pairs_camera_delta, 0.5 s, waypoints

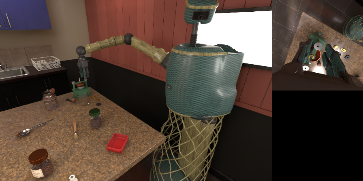R -491 -144 1396, 0 91 41, 80 25 -55, 43. Base. Camera 637, 0 -91 -41

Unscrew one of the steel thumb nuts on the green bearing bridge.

position x=+1 y=+23 z=+10 rotation rx=-0.1 ry=+6.3 rz=+2.7 | base forward=+0 left=+0 turn_left=+0.0
